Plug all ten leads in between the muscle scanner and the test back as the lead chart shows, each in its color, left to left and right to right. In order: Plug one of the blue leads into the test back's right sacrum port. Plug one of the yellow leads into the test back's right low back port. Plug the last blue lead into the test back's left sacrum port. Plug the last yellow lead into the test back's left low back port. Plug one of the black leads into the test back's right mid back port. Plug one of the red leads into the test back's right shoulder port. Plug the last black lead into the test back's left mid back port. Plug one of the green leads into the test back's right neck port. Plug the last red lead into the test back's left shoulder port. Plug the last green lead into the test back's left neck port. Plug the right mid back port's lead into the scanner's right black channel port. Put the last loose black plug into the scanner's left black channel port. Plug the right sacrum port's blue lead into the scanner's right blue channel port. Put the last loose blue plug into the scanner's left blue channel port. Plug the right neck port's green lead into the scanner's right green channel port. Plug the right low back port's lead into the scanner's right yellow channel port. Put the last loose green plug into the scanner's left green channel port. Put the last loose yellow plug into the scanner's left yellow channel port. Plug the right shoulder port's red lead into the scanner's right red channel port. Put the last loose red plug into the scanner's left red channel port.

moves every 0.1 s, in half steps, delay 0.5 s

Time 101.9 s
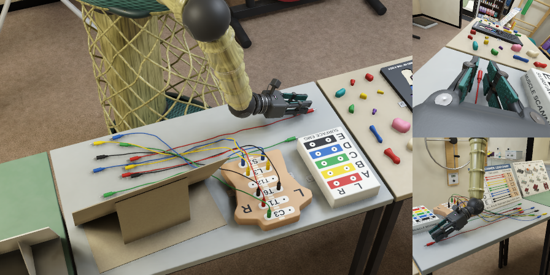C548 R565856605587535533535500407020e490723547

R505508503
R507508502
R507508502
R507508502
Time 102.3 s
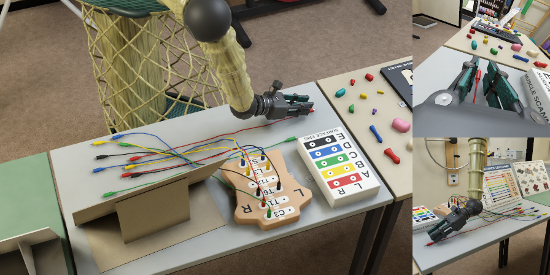C548 R567857604587535533536500407020e491725547

R507508502
R500500500
hold
hold
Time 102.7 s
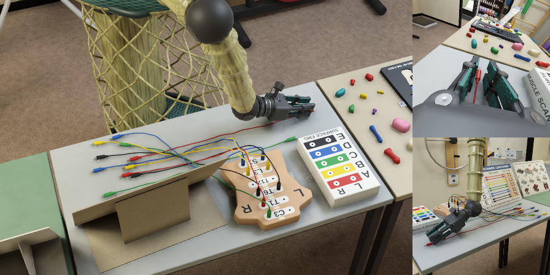C548 R568859604588535533536500407020e492726548

hold
R501500502
hold
R501500502500500500480
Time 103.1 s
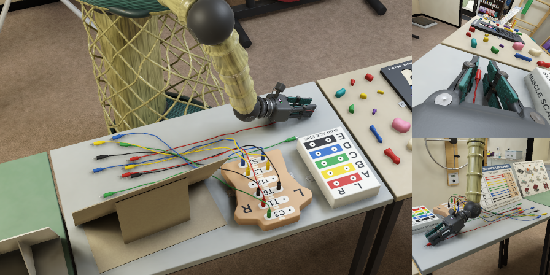C548 R569860604587535533536500407020e493727548

hold
hold
hold
hold
R499486498
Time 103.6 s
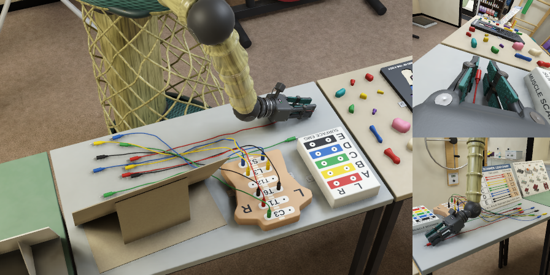C548 R569860604587535533535500407019e493727548

R499464496
R496438489498502507500
R494420475495506516500
R488418458490508526500e461370510
R484430444486508536500e463364522
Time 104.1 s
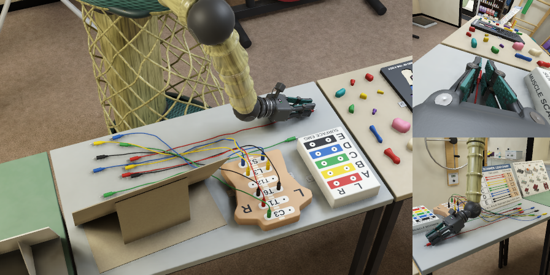C548 R569860604587535533536500407011e492726548

R481440435486510542500e475364540
R477448417486512549500e484364554
R472456402486512553500
R467464393486514555500
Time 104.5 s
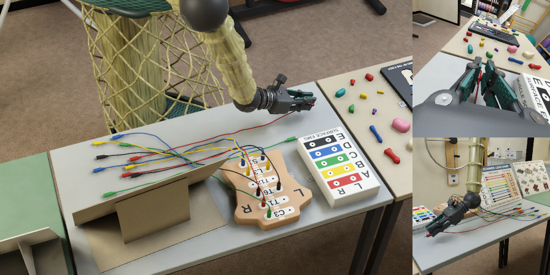C548 R568846600585543530533501405011e486705548

R466474387487514557500
R465484385487514559500
R466490383489514558500e475500489
R468494382491514557500e504512494
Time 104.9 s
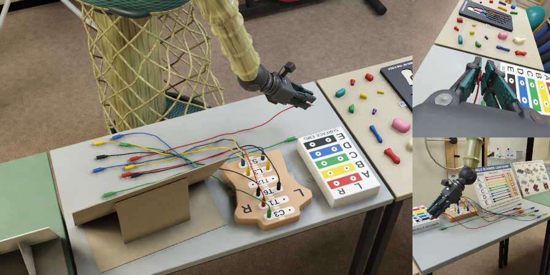C548 R563833584568570519526501403011e479678557

R469500386491514557500e532524500
R474506387493514557500e559536506
R478514385495514556500
R487528387496512554500
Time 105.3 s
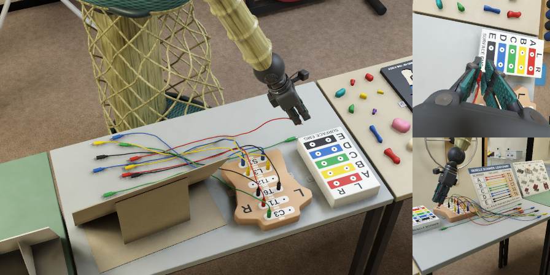C548 R555828559535594506516501401011e470672556

R495544394497510549500
R505556418498506532500e579596504
R511560444496502514500
R509552470
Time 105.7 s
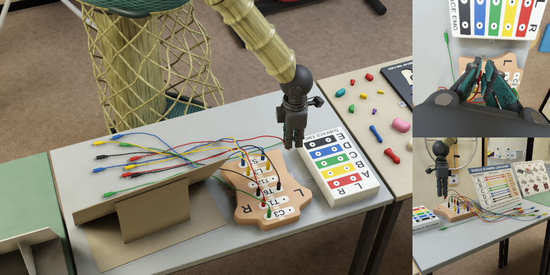C548 R548829534494600501505501400011e479680555

R505542488
R503524495
hold
hold
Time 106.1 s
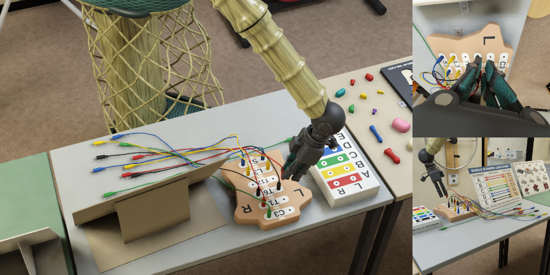C548 R548839514465594502499502400011e494700555

hold
hold
hold
hold
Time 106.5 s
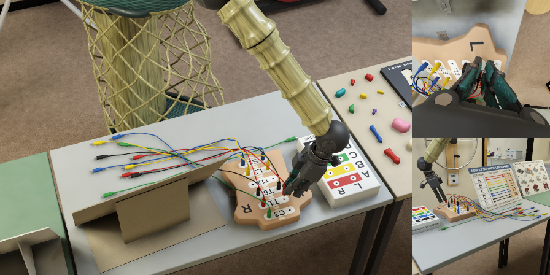C548 R549846511465594500499500400011e496706554

R499502503
R499508503
R498510501501500502500
R500510500
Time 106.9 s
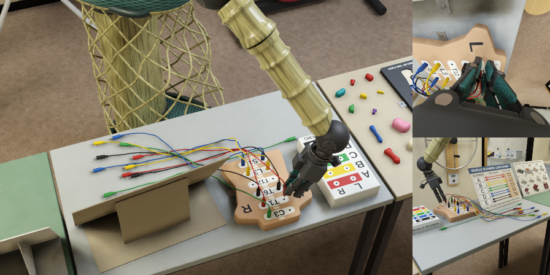C548 R549846511465594500499500400011e496706554

R500510500
R501508502
R501510502
R501514502
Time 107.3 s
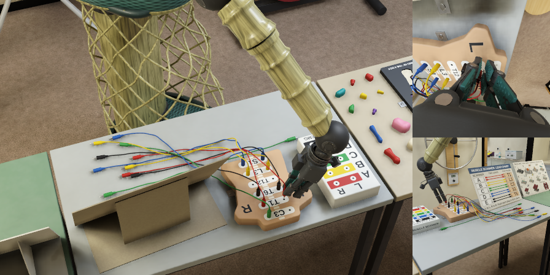C548 R549847511465594500499500400011e496707554

R500512500
R498512501
R499514503
R499518503
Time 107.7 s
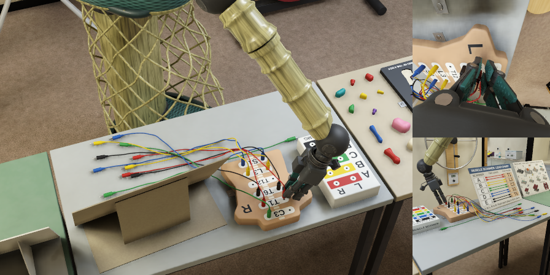C548 R549849511464593501499500400011e497709554

R498520501
R498518501
R500500500
hold
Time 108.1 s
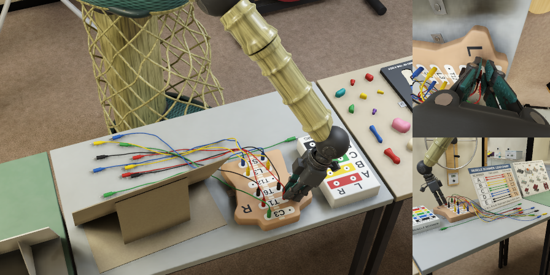C548 R549851511464593501499500400011e498711554

hold
hold
hold
hold
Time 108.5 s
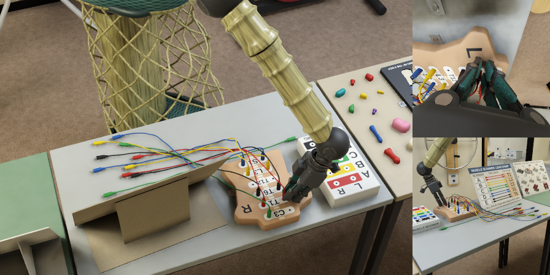C548 R549852511463593500499500400011e498711554

R498500501500500500514
R498500501500500500509
hold
hold
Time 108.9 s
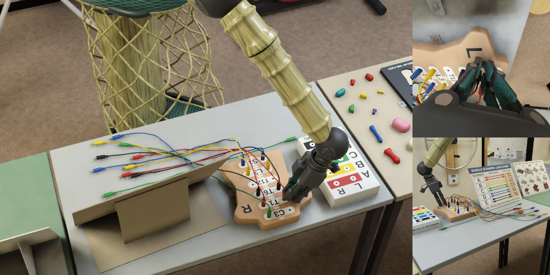C548 R549852511464593501499500400011e497711554

R505494503
R514476506
R523456514501500496500
R523442532501498483500
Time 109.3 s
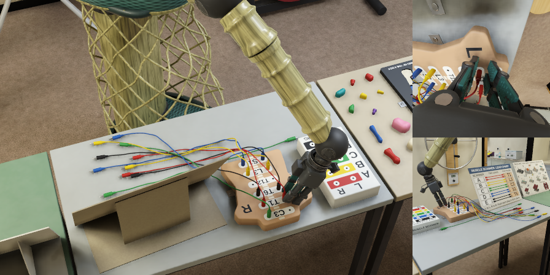C548 R548852511464593501499500400022e497711553

R514440550499494471500
R502454565500492456500e415406485
R492476574503490444500e395422475
R487492576504490440500
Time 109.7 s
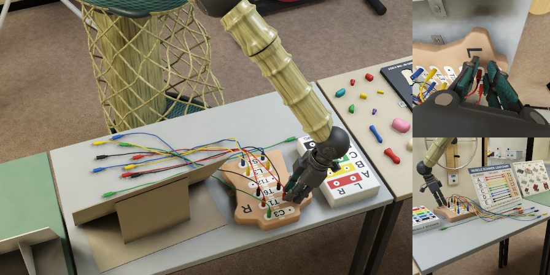C548 R551849511464593501499500400020e497708554

R483500579506490439500
R482506580508488441500
R482508580508488441500
R481512578510490440500
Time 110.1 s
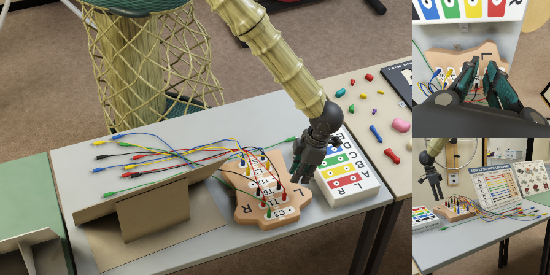C548 R553839523490600499504500400020e480689551

R481518578512490439500
R480522574512488439500e389600443
R482524573512488439500e413610452
R487526576514490441500e450610463
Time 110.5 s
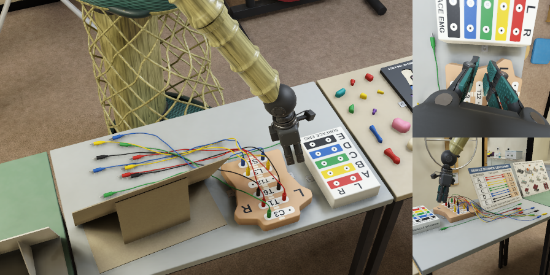C548 R550839540534594504512500401020e459686544

R490532573514490445500e501602477
R496542566511492456500e531596486
R505548553507494470500
R512546532
